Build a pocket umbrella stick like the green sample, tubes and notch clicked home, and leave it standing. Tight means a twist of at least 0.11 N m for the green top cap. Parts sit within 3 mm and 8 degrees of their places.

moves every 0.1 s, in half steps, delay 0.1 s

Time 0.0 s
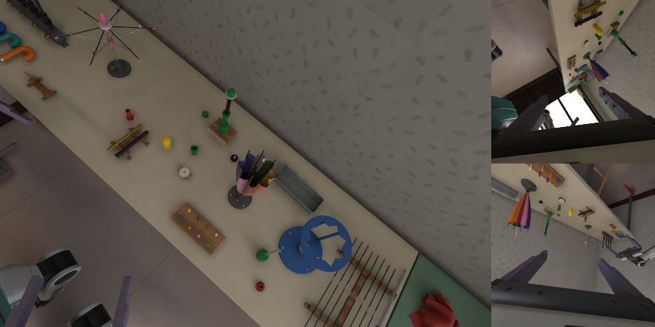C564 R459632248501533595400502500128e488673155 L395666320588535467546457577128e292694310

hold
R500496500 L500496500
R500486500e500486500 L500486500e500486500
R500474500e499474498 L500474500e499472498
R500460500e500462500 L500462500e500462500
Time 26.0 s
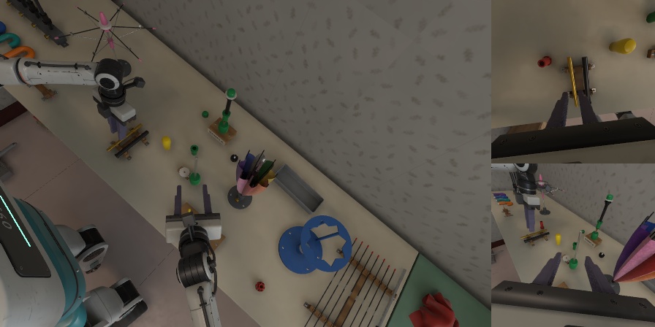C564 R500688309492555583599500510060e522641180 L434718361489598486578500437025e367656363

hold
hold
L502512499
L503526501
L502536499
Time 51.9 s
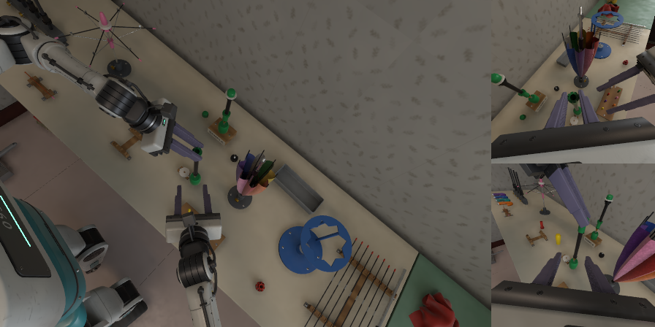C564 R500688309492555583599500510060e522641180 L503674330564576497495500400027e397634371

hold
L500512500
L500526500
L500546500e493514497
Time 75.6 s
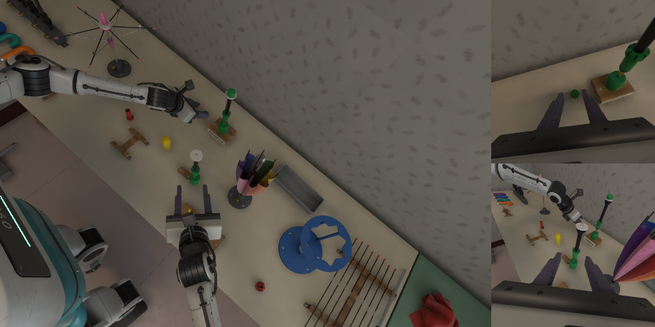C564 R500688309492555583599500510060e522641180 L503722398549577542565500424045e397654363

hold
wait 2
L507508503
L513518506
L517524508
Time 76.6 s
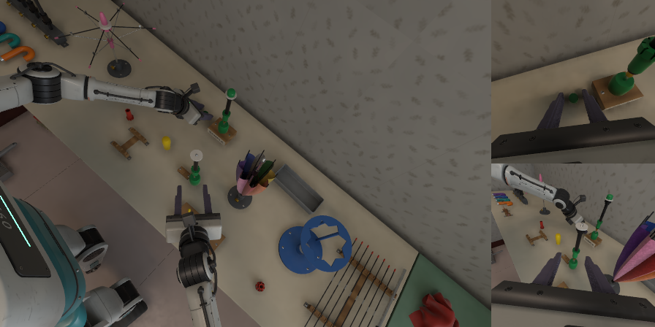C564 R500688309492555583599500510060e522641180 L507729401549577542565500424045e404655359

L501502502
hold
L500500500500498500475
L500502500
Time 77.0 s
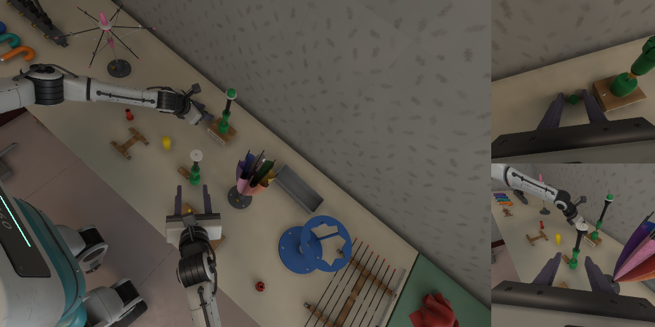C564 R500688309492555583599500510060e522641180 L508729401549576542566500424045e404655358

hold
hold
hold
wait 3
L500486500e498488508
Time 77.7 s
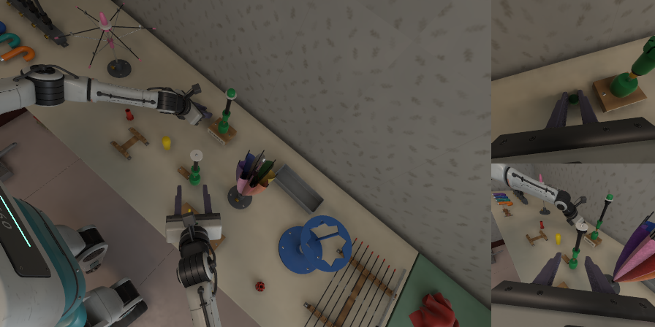C564 R500688309492555583599500510060e522641180 L508730401548577543566500425025e405656358

L500474500
L499464498498502501500
L500456493500504500500
L498442479500506500500
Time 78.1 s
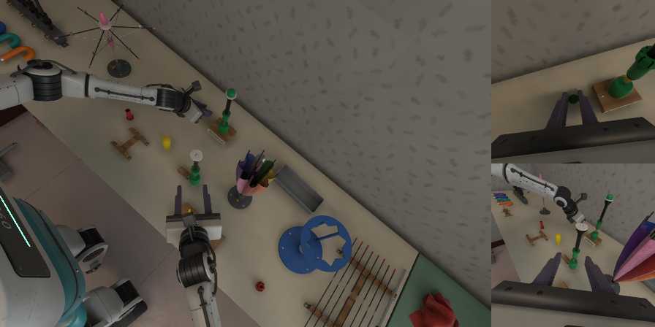C564 R500688309492555583599500510060e522641180 L508725401549577542566500425025e403653360

L496434457500510500500
L495426434500510500500
L494422418500510500500e477478520
L492420409500510500500e487478516
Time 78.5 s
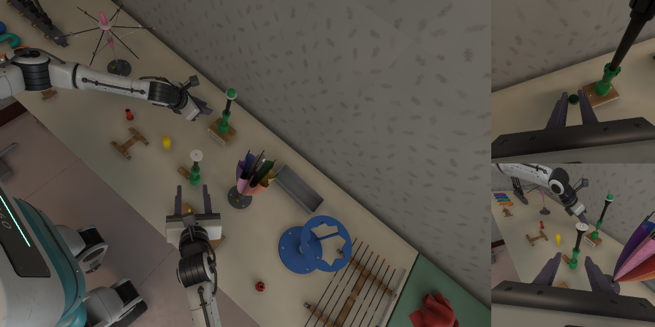C564 R500688309492555583599500510060e522641180 L507708389552576539560500420025e397648366

L490424406498510501500e495480511
L491424407500508500500e506478508
L493424406500508500500e515482504
L495424405500510500500e523482502
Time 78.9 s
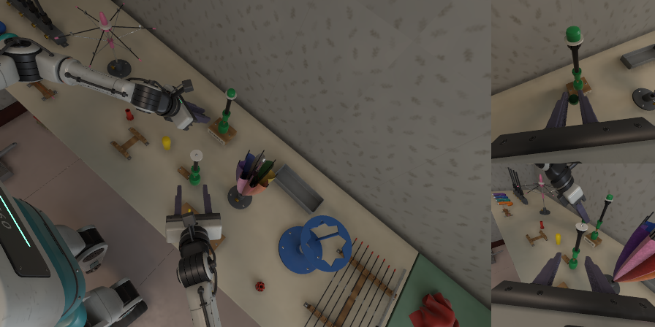C564 R500688309492555583599500510060e522641180 L505693372554576536555500416025e396645368

L496424404498512501500
L496424404498512501500
L497424406500512500500
L497432408501512502500
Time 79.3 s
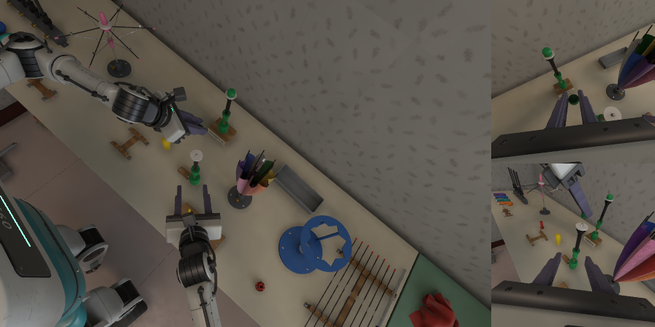C564 R500688309492555583599500510060e522641180 L504676351557576531548500412025e402640368

L499446415499512503500
L500472435498512501500
L501498458498512501500
L498516479498508501500
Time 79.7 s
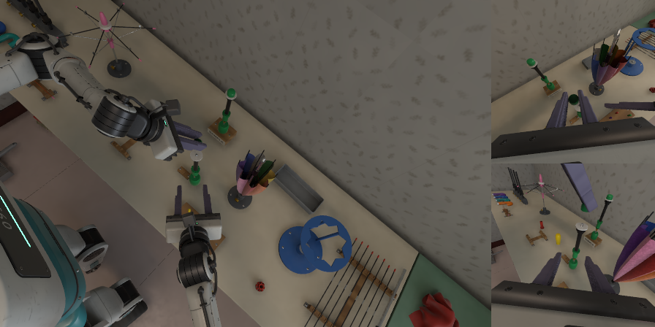C564 R500688309492555583599500510060e522641180 L503664333559576526540500408025e412637365

L500526493500504500500
L500526500
L501522502e492504503
L500514500
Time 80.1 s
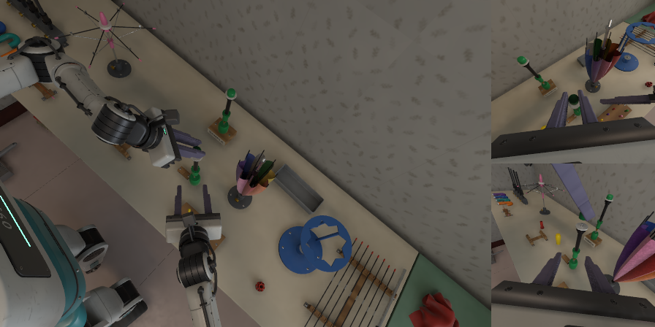C564 R500688309492555583599500510060e522641180 L503669330560577523536500407025e410639364

hold
hold
L500500500
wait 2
L500506500
L500514500
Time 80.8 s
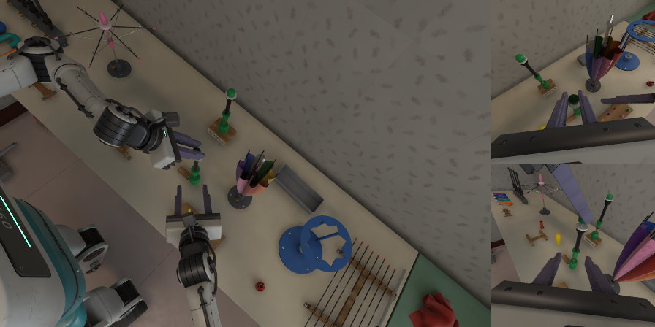C564 R500688309492555583599500510060e522641180 L503671330560577523536500407025e410639364

L500514500
L501512502
L500508500
hold
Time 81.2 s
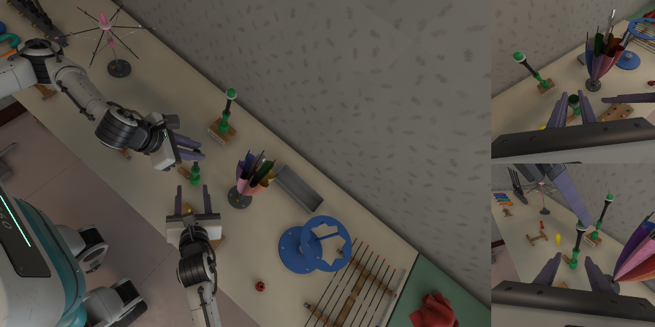C564 R500688309492555583599500510060e522641180 L503673330560577523536500407025e410641364

hold
L500500500500500500517
hold
hold
hold
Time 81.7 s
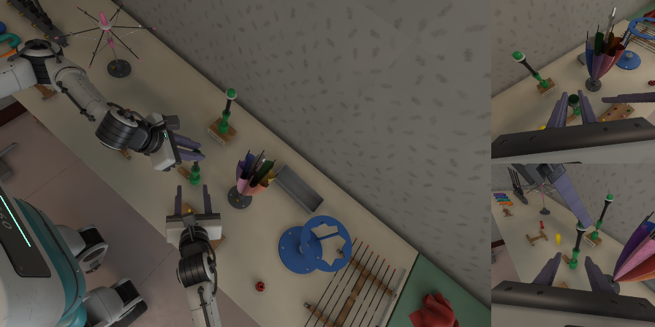C564 R500688309492555583599500510060e522641180 L503674330560576523536500407028e409641364

L500498500
R505494497501502497500 L496488498
R511484491501506494488 L493476497
R517472482503514491500 L492472496494500499500
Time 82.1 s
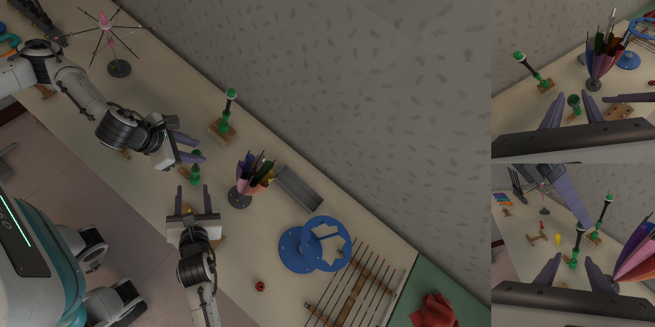C564 R501687308493555583600499509060e522641179 L503672330560577523536500407042e410640364

R522466476506522487500 L495472496489502498500
R519470475510524486500 L494474494473502496500
R513478480514524486500 L493474493456500495500
R505490489520522487500 L492476496442498500500
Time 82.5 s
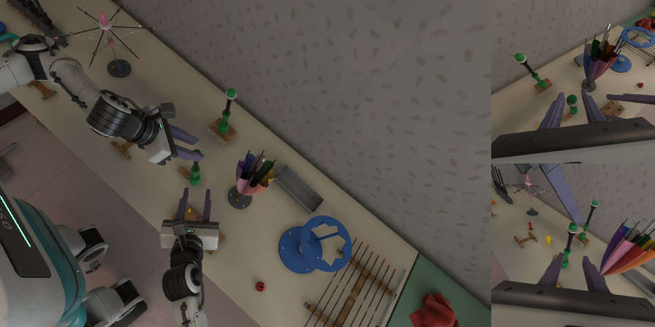C564 R504681304509551585599491495048e519643174 L501667329561578515535490407042e407639366

R498498501526518488500 L491478501432492506500
R495504511528514491500 L491482504432486516500
R491506523532510493500 L491486504436480526500
R487506542536506496500 L492490503443472533500e513492498
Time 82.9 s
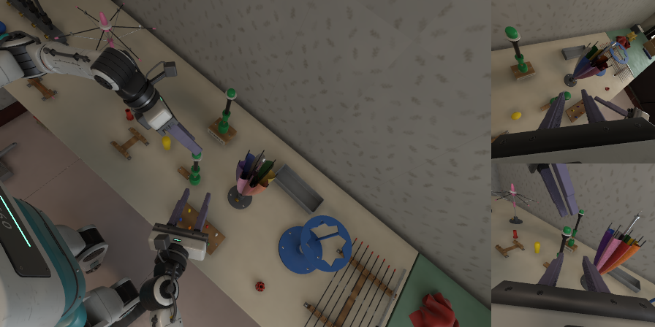C564 R504681303525535591597485479048e510655170 L499662329558579480543450424042e398642368

R484506559537504502500e424590531 L491494501449466539500
R482504567533500507500 L494498502458460542500
R483500564530498509500 L496502501466456547500
R489498545522498507500 L497502499476450547500
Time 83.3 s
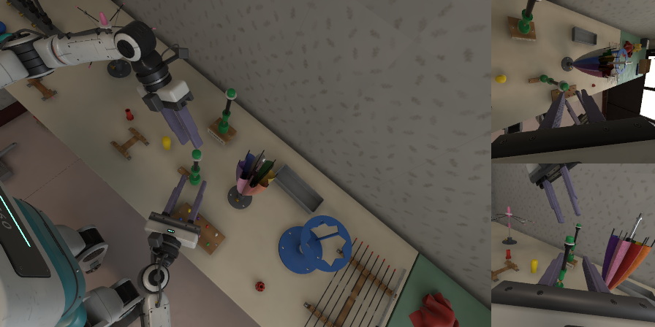C564 R500682317527508596596495473048e490677179 L498660330541582460577445467042e405639367

R493500526512498504500 L498506501483448547500
R496500512506500501500 L501508502492444546500
L506512501498442544500
L508514502506440542500
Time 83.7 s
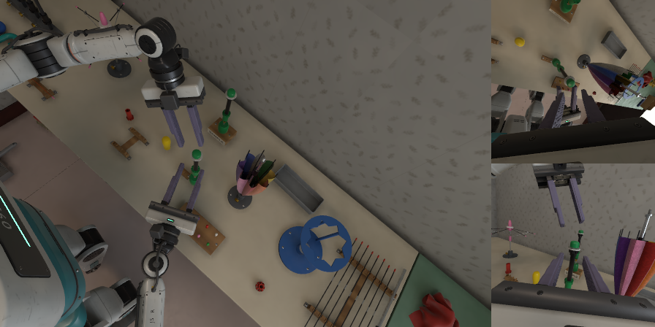C564 R499682322526500596596500474048e483682182 L497661330528589463596472503042e412635365

L509516503511438538500
R500498500 L509518503518436534500
L508522502523438531500e541458478
L508522497522444526500e539456476
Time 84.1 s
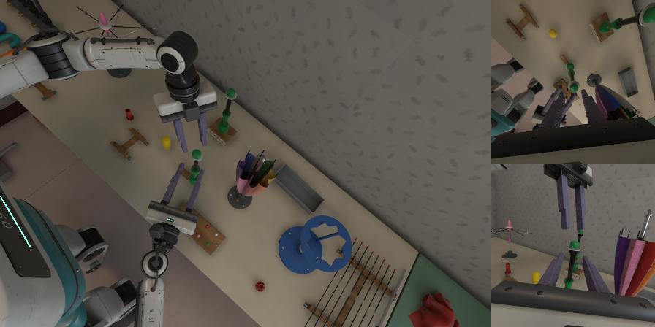C564 R499682322526500596596500474048e483682182 L499666330512598482586499552042e425626358

L507518496520450520500e541470471
L505514497516464513500
L503508498510480508500
L502504499505492504500
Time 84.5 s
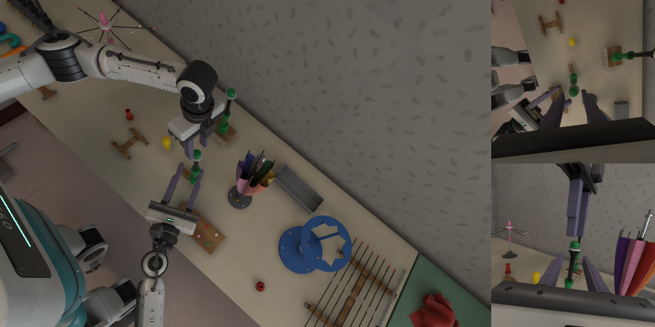C564 R499682322526500596596500474048e484682182 L501669330501600497566501575042e431622354

hold
hold
hold
R503500512 L499506498
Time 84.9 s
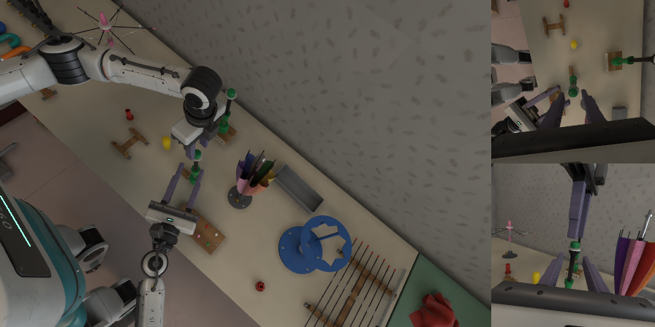C564 R499682322526500596596500474048e484682182 L501670330500600500563500578042e432622353

R508500526 L500514500
R512500536 L501518502
R511500538500500500473 L500518500502498499500
R509500535 L500518500
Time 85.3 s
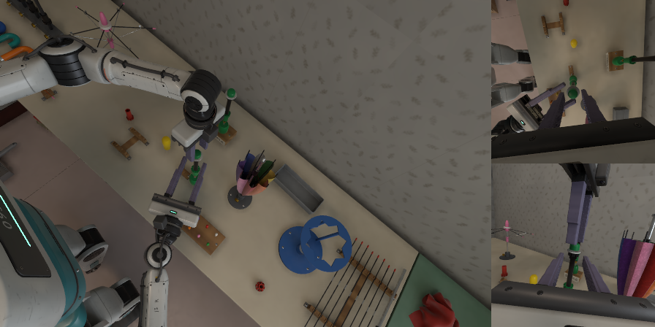C564 R501682328527500596596500473048e485683187 L501672330500600500563500578042e432623353

R507500529 L500516500500500500500
R505500518 L500510500
R502500506
hold
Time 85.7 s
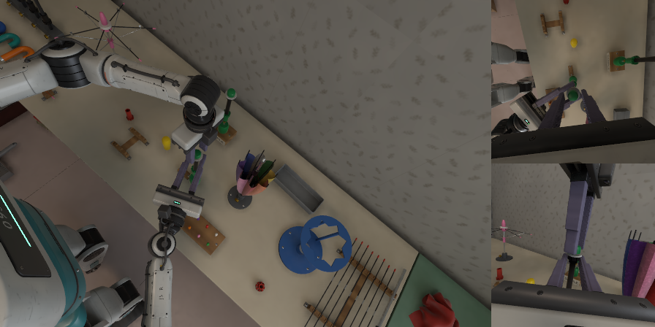C564 R502682333527500596596500473027e487683193 L501675329500600500562500578042e432625353

L500498500500500500477
hold
hold
hold
hold
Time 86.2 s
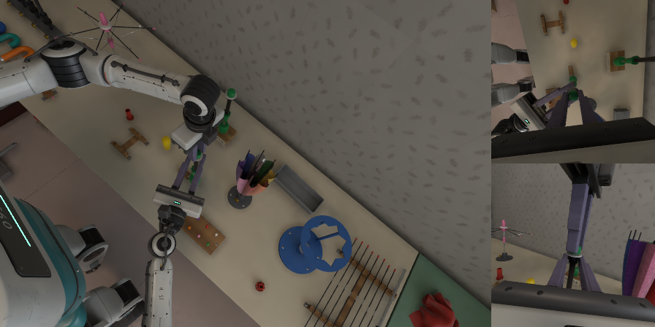C564 R502682333527500596596500473027e487683193 L501675329500600500562500578025e432625353

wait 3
L500500500500530500500
L500500500500562500500
L500500500500584500500
L500500500500598500500
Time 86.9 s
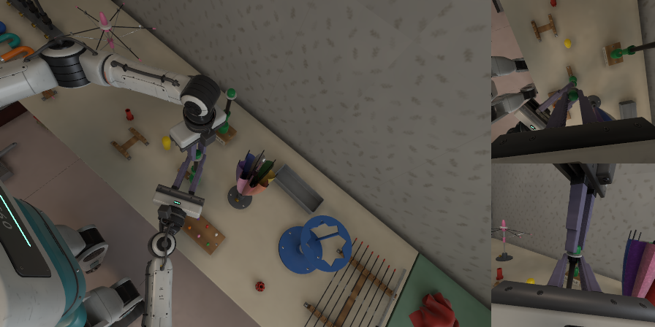C564 R502682333527500596596500473027e487683193 L501675329500600500583500555025e432624353

L500500500500604500500e498488504
Re504496499 L500500500500606500500
L500500500500606500500
L500500500500606500500
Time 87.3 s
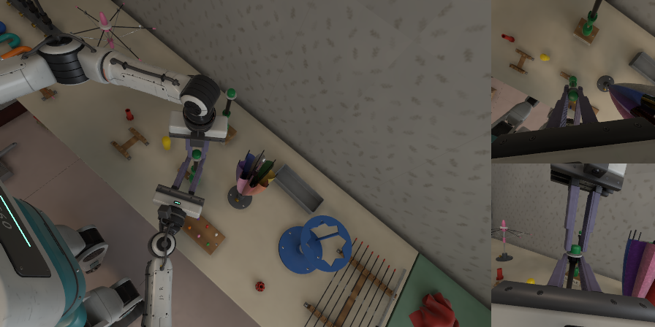C564 R502682333527500596596500473027e487683193 L501675329500600500599500489025e431623354

L500500500500606500500
L500500500500606500500
L500500500500606500500e501486502
L500500500500606500500
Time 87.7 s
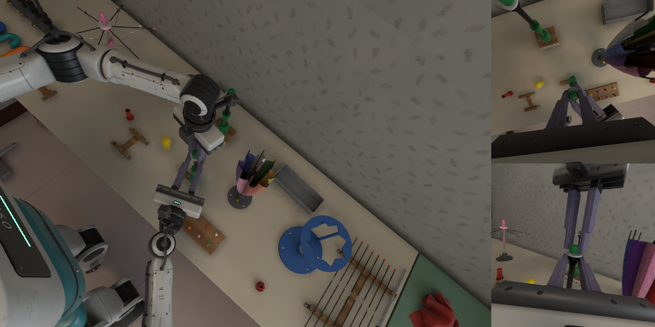C564 R502682333527500596596500473027e488683193 L501675329500600500553500415025e431621354

L500500500502606499500
L500500500502606499500
L500500500500606500500
L500500500500606500500
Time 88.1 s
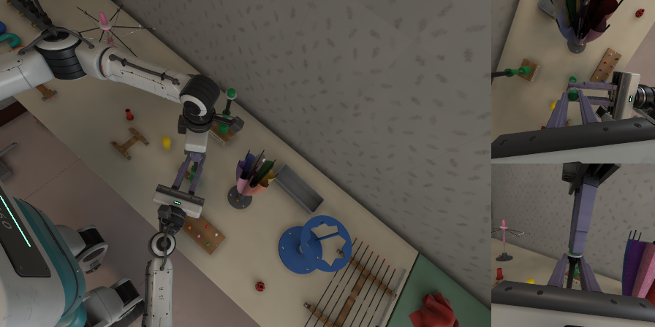C564 R502682333527500596596500473027e487683193 L501675329500600500485500401025e431620354

L500500500502606499500e501486502
L500500500500606500500
L500500500500606500500
L500500500502606499500
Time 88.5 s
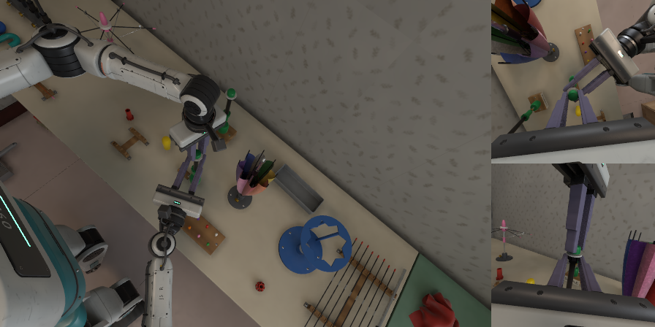C564 R502682333527500596596500473027e488683193 L501675329500600500413500451025e431618355

L500500500502606499500
L500500500500606500500
L500500500500606500500e497494502
L500500500500604500500
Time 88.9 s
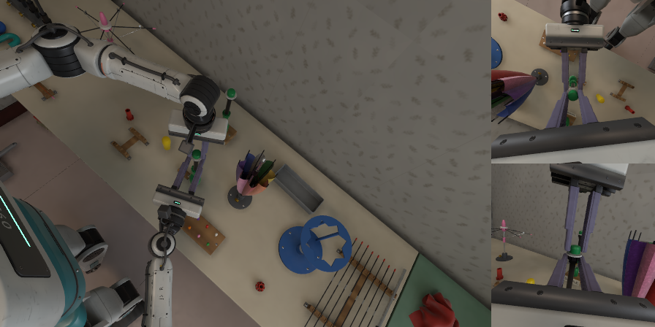C564 R502682333527500596596500473027e487683193 L501675329500600500402500519025e431618355

L500500500500592500500
L500500500500572500500
L500500500499540498500
L500498500499514498500
